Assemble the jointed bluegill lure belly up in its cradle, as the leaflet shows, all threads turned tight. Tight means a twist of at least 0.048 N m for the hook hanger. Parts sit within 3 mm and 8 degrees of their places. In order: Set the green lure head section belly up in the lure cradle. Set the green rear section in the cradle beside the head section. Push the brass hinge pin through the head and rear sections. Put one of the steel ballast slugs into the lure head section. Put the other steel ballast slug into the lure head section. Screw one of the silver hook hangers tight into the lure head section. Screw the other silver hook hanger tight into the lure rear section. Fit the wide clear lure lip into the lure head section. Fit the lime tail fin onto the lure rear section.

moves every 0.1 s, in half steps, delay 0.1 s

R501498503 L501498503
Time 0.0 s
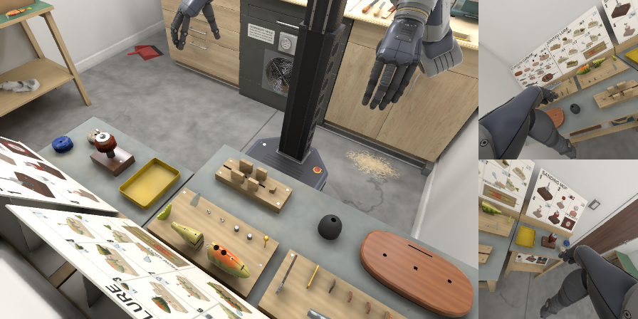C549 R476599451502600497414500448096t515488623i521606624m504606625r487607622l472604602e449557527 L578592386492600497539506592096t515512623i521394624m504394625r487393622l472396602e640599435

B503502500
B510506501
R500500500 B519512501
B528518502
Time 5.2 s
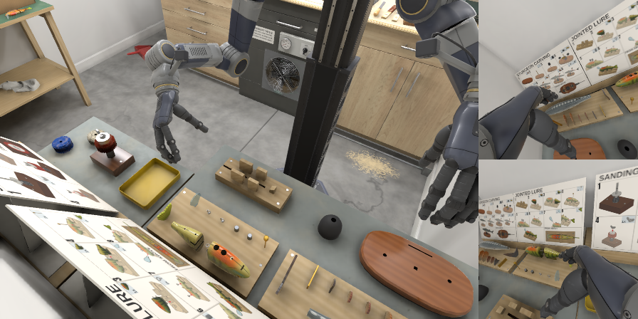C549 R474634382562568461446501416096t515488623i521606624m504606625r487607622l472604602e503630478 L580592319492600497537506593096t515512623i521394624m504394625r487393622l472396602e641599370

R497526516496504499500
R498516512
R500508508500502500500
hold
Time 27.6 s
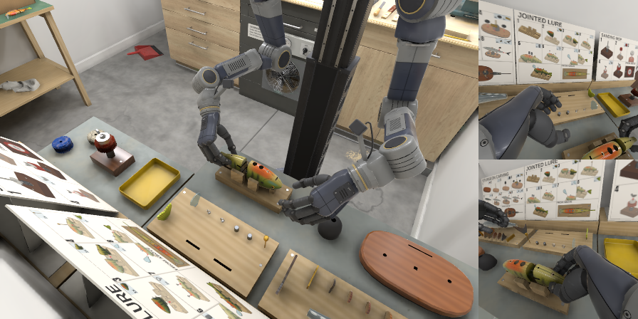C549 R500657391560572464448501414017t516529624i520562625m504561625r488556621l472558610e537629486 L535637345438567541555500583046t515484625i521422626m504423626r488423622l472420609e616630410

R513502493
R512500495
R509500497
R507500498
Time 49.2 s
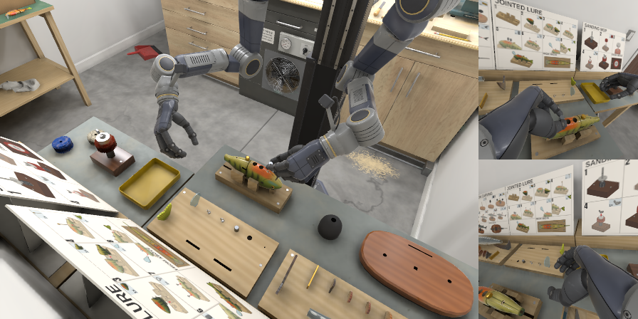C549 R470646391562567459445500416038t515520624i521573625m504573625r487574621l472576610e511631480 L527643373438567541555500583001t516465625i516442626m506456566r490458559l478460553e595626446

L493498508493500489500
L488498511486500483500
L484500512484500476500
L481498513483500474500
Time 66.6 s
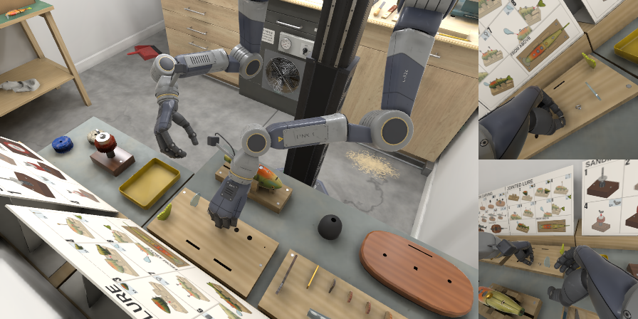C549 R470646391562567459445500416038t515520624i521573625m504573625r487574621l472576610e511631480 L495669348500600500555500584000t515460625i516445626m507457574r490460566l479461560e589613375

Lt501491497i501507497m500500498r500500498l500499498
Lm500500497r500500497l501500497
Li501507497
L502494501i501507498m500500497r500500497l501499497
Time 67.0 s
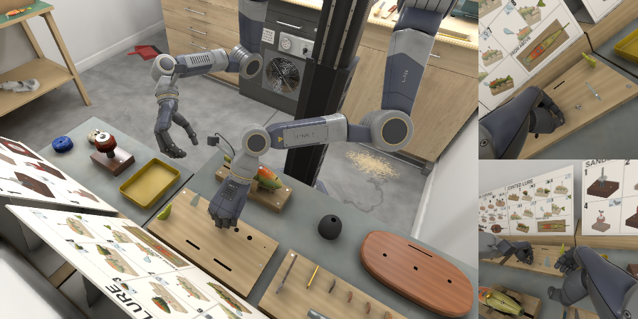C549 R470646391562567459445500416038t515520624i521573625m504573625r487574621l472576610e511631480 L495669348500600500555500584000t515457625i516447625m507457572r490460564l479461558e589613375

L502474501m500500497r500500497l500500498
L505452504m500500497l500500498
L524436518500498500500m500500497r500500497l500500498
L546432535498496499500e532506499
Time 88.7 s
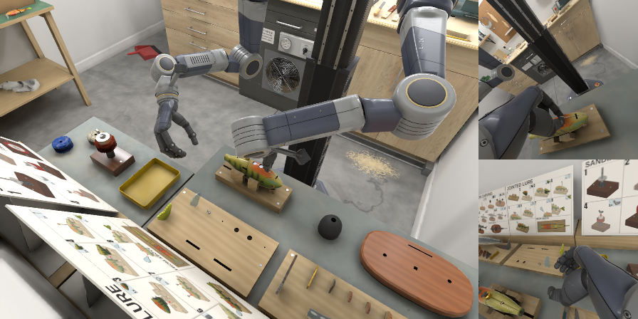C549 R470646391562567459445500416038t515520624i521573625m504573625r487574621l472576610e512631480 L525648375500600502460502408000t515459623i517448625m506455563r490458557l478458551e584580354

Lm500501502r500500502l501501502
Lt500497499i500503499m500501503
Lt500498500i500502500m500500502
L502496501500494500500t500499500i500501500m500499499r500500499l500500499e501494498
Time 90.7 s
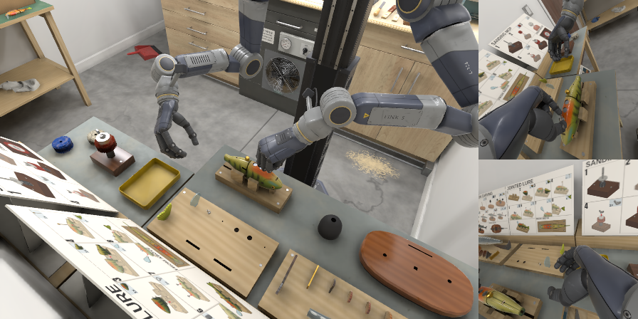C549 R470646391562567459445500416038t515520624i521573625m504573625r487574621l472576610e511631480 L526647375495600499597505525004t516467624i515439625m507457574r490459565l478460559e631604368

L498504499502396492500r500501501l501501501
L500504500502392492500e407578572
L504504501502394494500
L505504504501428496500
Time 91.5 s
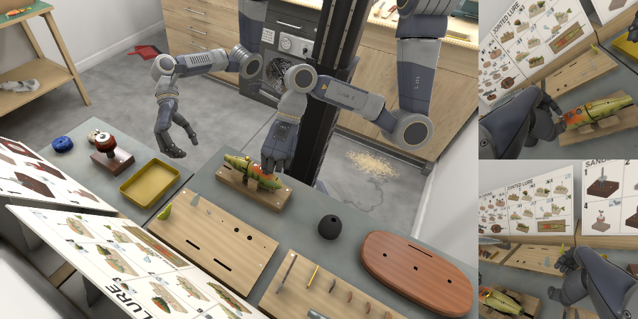C549 R470646391562567459445500416038t515520624i521573625m504573625r487574621l472576610e511631480 L526648375499600500540501592005t516467624i515439625m506456574r490460566l479461560e610622386

L501500503501502498500t499499500i500501500
L499498502501506498500t499497500i500504500
L499498502500508500500e505496489
L502500501500510500500t500497500i500504500
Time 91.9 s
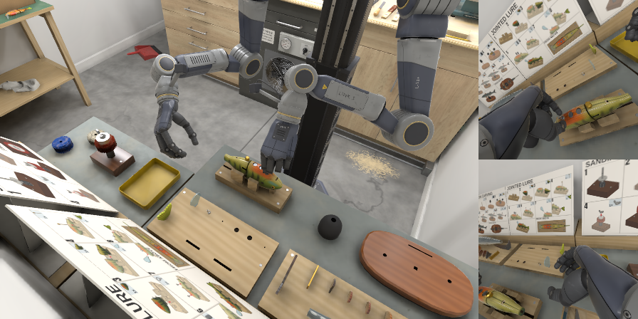C549 R470646391562567459445500416038t515520624i521573625m504573625r487574621l472576610e511631480 L526648375500600500542500591002t515466624i516441625m506456574r490460566l479461560e610622386

L504500501500516500500t500497500i500504500
L502498501499530502500i500504500
L502498501497562503500t500497500i500505500e561474471
L501500503497594503500t500497501i500505500
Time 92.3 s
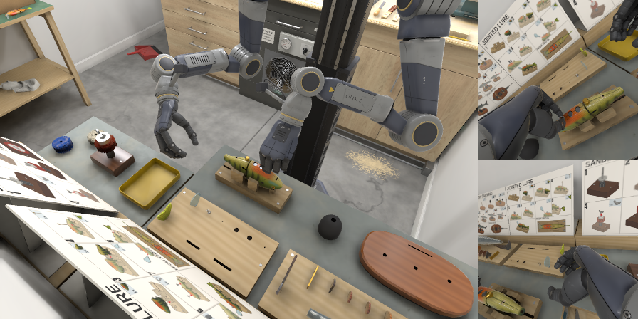C549 R470646391562567459445500416038t515520624i521573625m504573625r487574621l472576610e511631480 L525648375500600499559501581000t515463624i516445626m506456574r490460566l479461560e614621384

L504500501496604505500e583422429
L506500502498602506500t500498499i501504498
L506500502501592504500t500494497i501508497m501500498r500499498l500499498
L502500501503578505500t501491496i502512495m501500497r500500497l501500497
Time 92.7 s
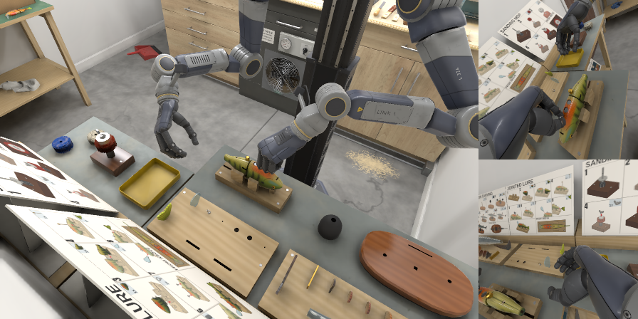C549 R470646391562567459445500416038t515520624i521573625m504573625r487574621l472576610e511631480 L526648375496600499599504511000t515460624i516447625m506456574r490460566l479461559e631600365

L500498500503572505500
L502498501501570503500t501492497m500500497r500500497l501500497
L500498500499570502500m500500497r500500497
L499496502501570503500m500500497l500500497
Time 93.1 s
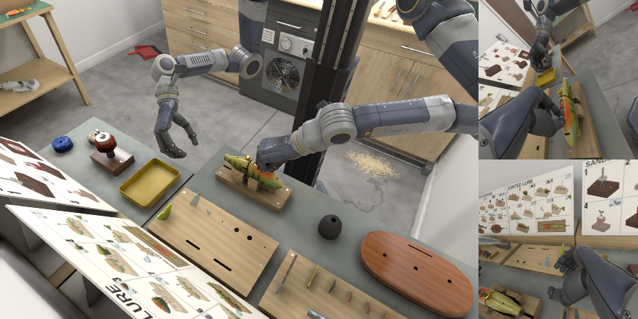C549 R470646391562567459445500416038t515520624i521573625m504573625r487574621l472576610e511631480 L526648374495600502594506465000t515459623i517449625m507456570r490460562l479461556e629587356

L499496502502578501500t500492497m500500497r500500497l500500498
L499498502500594500500
L497498503498608499500m500500497r500499497l500499498e388490482
L496498505496614499500
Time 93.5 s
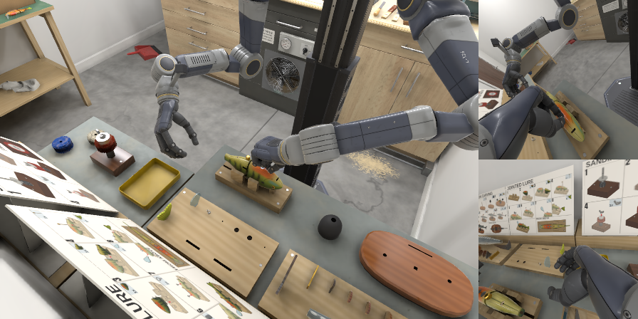C549 R470646391562567459445500416038t515520624i521573625m504573625r487574621l472576610e511631480 L526648374496600505554506416000t515460623i517449625m507456567r490460559l479461554e617587353

L499498504494614498500m500500497l500499498e370466495
L501498504494614500500t501491497r499499498l500499499
L503498505494596500500e400472513
L503498503496552501500m500499499l500499499
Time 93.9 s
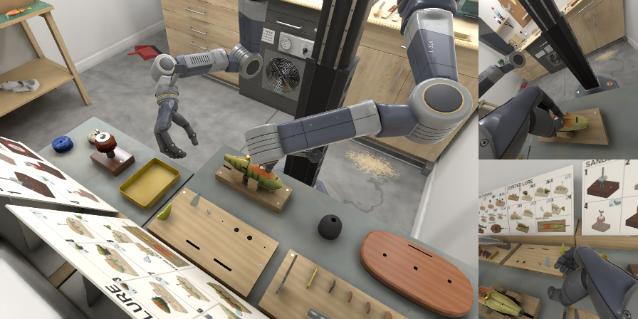C549 R470646391562567459445500416038t515520624i521573625m504573625r487574621l472576610e512631480 L525648375500600503473503404000t515460623i517450625m507456564r490459557l479459552e590581352

Lt500495498i501505498m500499499r500498499l500499499
Lt500496499i501504499
Lt500497499i500502499m500500501r500499501l500500501
Lm500501502l501501502
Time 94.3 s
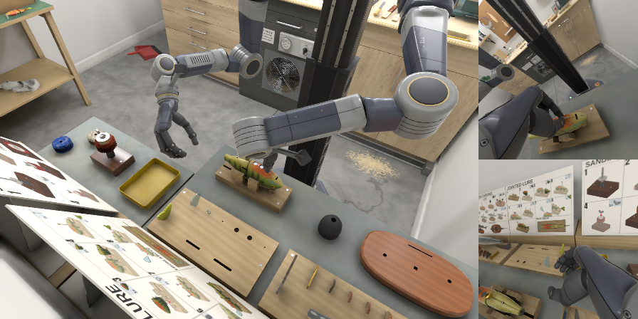C549 R470646391562567459445500416038t515520624i521573625m504573625r487574621l472576610e512631480 L526648375500600502460502408000t515460624i517449625m507455563r490457556l478458551e584579353

Lm500501503r500501502
Lt500497499
L501498503500496500500t500499500i500501500m500499500l500499500
L502496501500488500500t500501500i500499500m500500498r500499499l499499499
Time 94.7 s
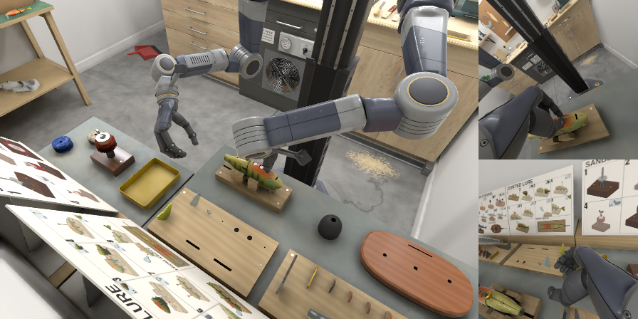C549 R470646391562567459445500416038t515520624i521573625m504573625r487574621l472576610e512631480 L525648375500600502460502408000t515460624i517448625m507456566r490458558l479459553e584579353

L502496501500476500500t500502500i500498500m500500498
L502496501503460499500t500503500i500497500m500500499e533508494
L502496501504434499500t500504500i499496500
L504496499506408500500t500506500i499493500m500500502r500500502l501502502e599524493
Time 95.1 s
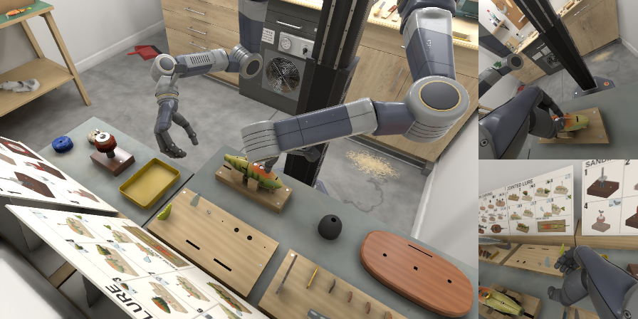C549 R470646391562567459445500416038t515520624i521573625m504573625r487574621l472576610e512631480 L525648375501600503484503401000t515463624i517446625m507455564r490457557l477458552e589580352

L504494499506394502500m500503504r500502506l501501503
L504494499503390503500i499495500m500501507l501502505e623522509
L504496501501394503500m500500505r500500504
L504498501501400503500t500500501m500500503r500500502l500500503e593502516
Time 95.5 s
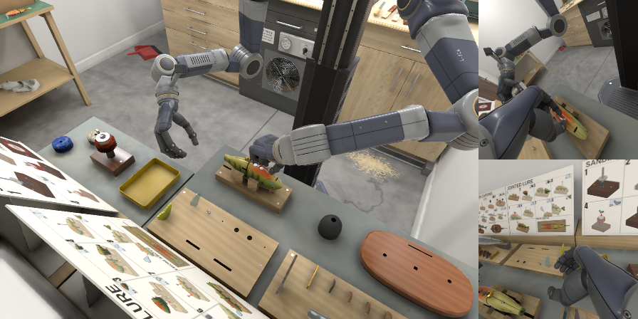C549 R470646391562567459445500416038t515520624i521573625m504573625r487574621l472576610e512631480 L526647374497600505559506419005t515468624i516439625m507457569r490459562l478460556e612586352

L501500503499410502500m500500502r500500502l500500502
L501500504500420500500m499500502e548498513
L502500507500428500500m499500502l501500501e536530526
L501500504501428498500m500500502r500501501l501500501
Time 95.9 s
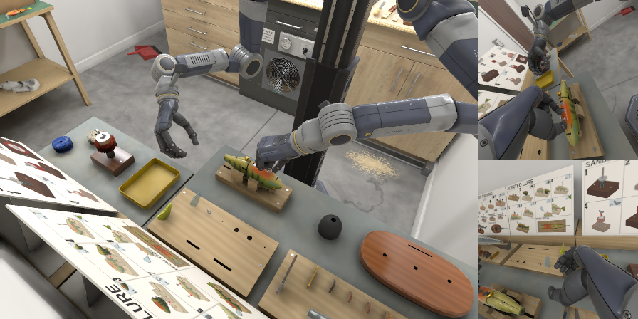C549 R470646391562567459445500416038t515520624i521573625m504573625r487574621l472576610e511631480 L526647375494600501596506471005t515468625i515439625m506457572r490459565l478461558e628585355

L501500503501426498500e509578551
L499500502499424497500r500501501
L500502500499414496500m500499501l500500501
L501504498502402494500
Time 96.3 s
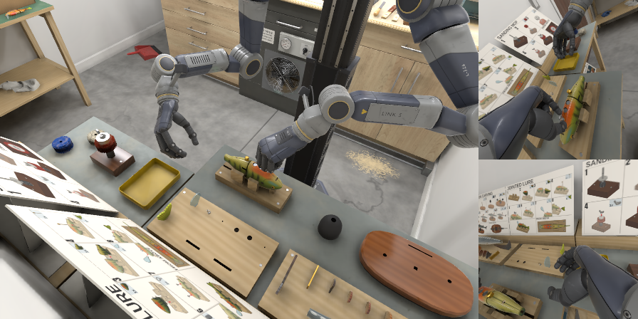C549 R470646391562567459445500416038t515520624i521573625m504573625r487574621l472576610e511631480 L526647375495600499596505527005t515468625i515438625m507457574r490460566l479461559e631601366

L500504500502392492500e415586572
L500504500502388492500
L503506503502412494500e414538540
L507506504501458496500
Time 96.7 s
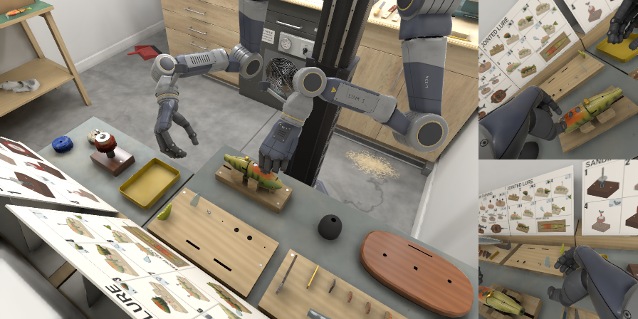C549 R470646391562567459445500416038t515520624i521573625m504573625r487574621l472576610e511631480 L525647375499600500549500587006t515468625i515438625m507456574r490460566l479461560e615620382

hold
L504500499499498497500
hold
L501500503
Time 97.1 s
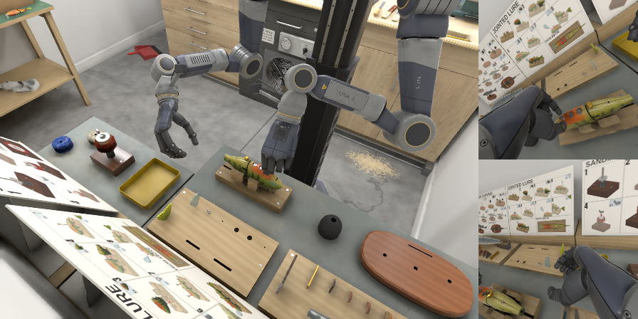C549 R470646391562567459445500416038t515520624i521573625m504573625r487574621l472576610e511631480 L526648374500600500540500592006t515468625i515438625m507456574r490460566l479461560e610621384

L501500503500502500500t500494500i500504501
L501500503500504500500
L501500503500506500500t500494500i500505500
L502500501500508500500t500494499i501507499
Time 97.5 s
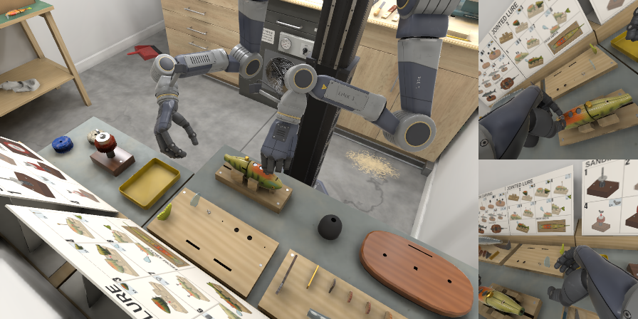C549 R470646391562567459445500416038t515520624i521573625m504573625r487574621l472576610e511631480 L526648375500600500541500591000t515463625i516441626m507456574r490460566l479461560e610621384

L502498501500512500500t500494499i501507499
L502498501500520500500t500495500
L501500503499546502500t500497499e546484481
L502500501497582503500t501493497i501506497m500500497r500499498l500500498
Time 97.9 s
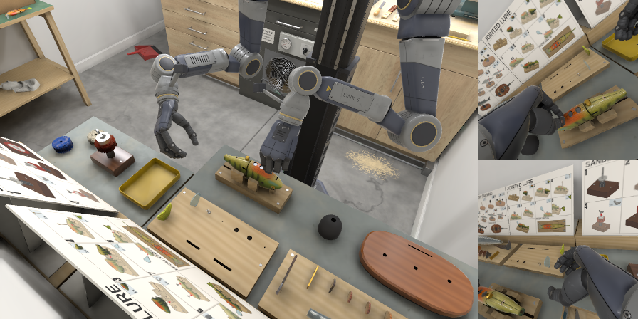C549 R470646391562567459445500416038t515520624i521573625m504573625r487574621l472576610e511631480 L526648375500600500554500584000t515459625i516446626m507456574r490460566l479461560e613621383

L504498501496602505500t501490496i502510496r500500497e588432437
L503498503498602508500t501489496i502510496m500500497l501500497
L503498503500596506500m500500497r500500497
L502498501501584504500m500500497r500500497l501499498e520390420
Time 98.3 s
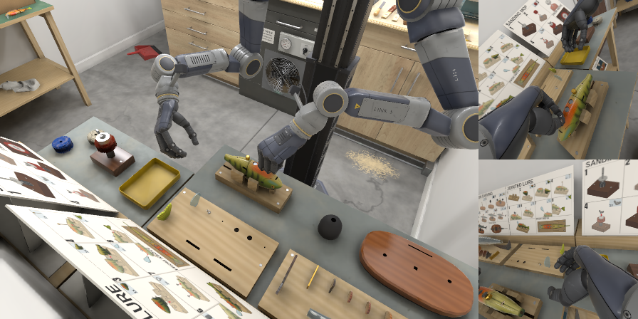C549 R470646391562567459445500416038t515520624i521573625m504573625r487574621l472576610e511631480 L526648375496600498596504527000t515458624i517447625m507456571r490460563l479461557e629608371

L499498502501572504500m500500497l500500498
L499498502501566504500t500491497m500500497r500500497l500500498
L500498500501566503500
L500498500502566501500m500500497r500499497l500499498
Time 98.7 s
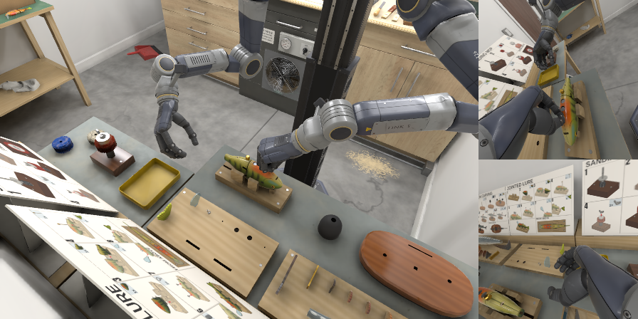C549 R470646391562567459445500416038t515520624i521573625m504573625r487574621l472576610e511631480 L526648374494600501596506473000t515458624i517448625m507456567r490460560l479460555e630586356

L499496502502568501500
L499496504501580503500m500500497r500499498l500499498
L499498504500598500500
L498498506498610499500t501492497i501508497m500499498r499499498l500499498e384490483
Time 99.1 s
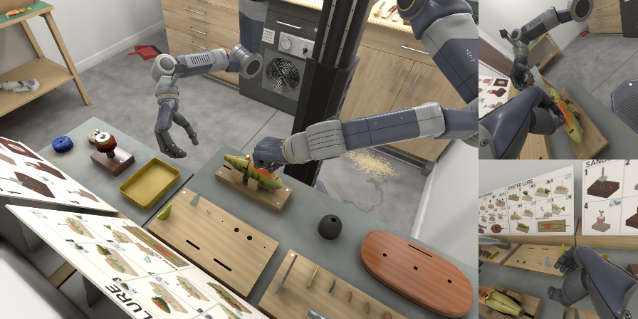C549 R470646391562567459445500416038t515520624i521573625m504573625r487574621l472576610e512631480 L526648374496600505559506419000t515457624i517448625m507456564r491459557l479459552e616586353

L498498506496614499500t501491496i501509496
L498498506494614500500r499499499e371466498
L501498504492612500500r500498499
L503498503494588500500
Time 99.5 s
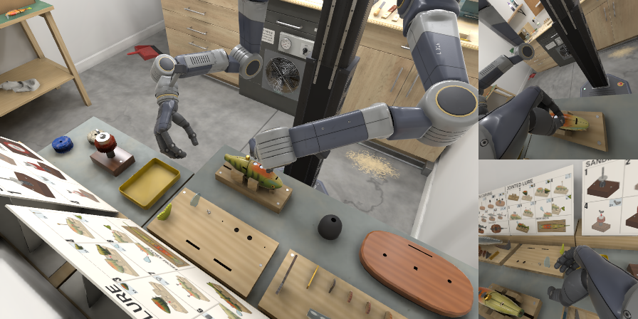C549 R470646391562567459445500416038t515520624i521573625m504573625r487574621l472576610e511631480 L525648375499600504488503401000t515458624i517448625m507455563r490458556l478458551e596582351

L503498503496542499500
L504498501498510499500t501492498i501506498
Lt500495499i500503499r500500501
Lt500496499i500502500m500500502r500501502l501501501
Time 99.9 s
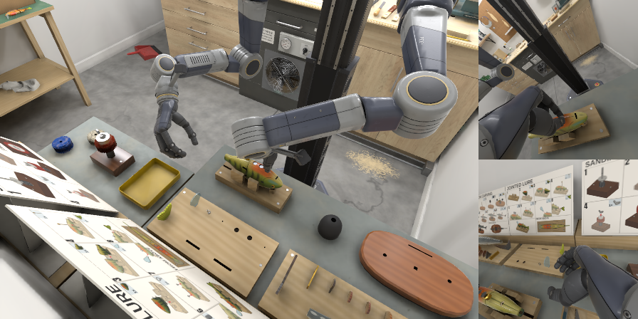C549 R470646391562567459445500416038t515520624i521573625m504573625r487574621l472576610e512631480 L525648375500600502460502408000t515458624i517448625m507455563r490457555l478458551e584579353

L502498501500498500500t500498499i500501499m500500501r500500501l500500501
L501498503500492500500t500500499i500501500m500500499r500500499l500499500
L501496503500480500500t500501499i500500499m500500499l500499499e516500495
L502496501502466501500t500503500i500498500
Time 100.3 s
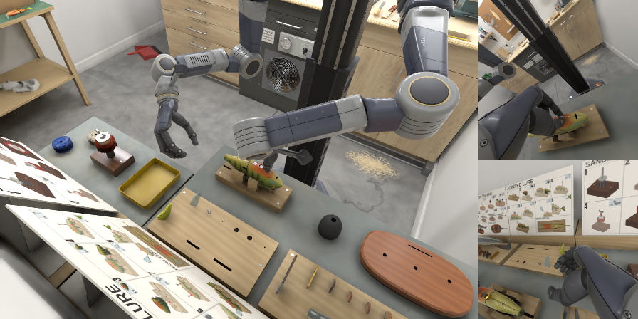C549 R470646391562567459445500416038t515520624i521573625m504573625r487574621l472576610e512631480 L525648375500600502464502407000t515460624i516447625m507455563r490457556l478458551e585579353

L504496499503442499500t501503500i500496499
L504496499504414499500t500506500i499493500m500500502r500501502l500501502e591518490
L504494499506396502500t501506500i499493500m500499504r500503503
L504496499505390504500t500505500i499495501m500500505r500502506l501502506e622524506
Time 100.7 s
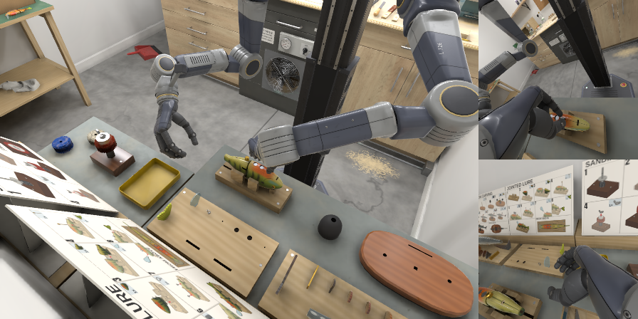C549 R470646391562567459445500416038t515520624i521573625m504573625r487574621l472576610e512631480 L525647375499600505525505403002t515465624i516441625m507455565r490458557l478459552e604583351

L502496501503394503500t500503501m500502507r500501504l501501503
L502496501501402503500r500500503l501503504e594502514
L501498503500408500500r500500502l501502503
L503500503500420500500m499500502r500500502
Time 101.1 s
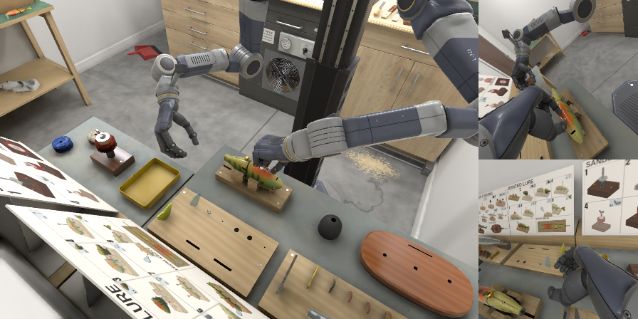C549 R470646391562567459445500416038t515520624i521573625m504573625r487574621l472576610e512631480 L526647374495600504580506440006t515468625i515438625m507457571r490460562l479461556e621585353

L503500505500430500500m499500502r500500502e537510516
L501500504500432500500r500500502l500499501e529542528
L501500504501430498500m500500502r500500502
L501502503499426497500r500500502l500499501
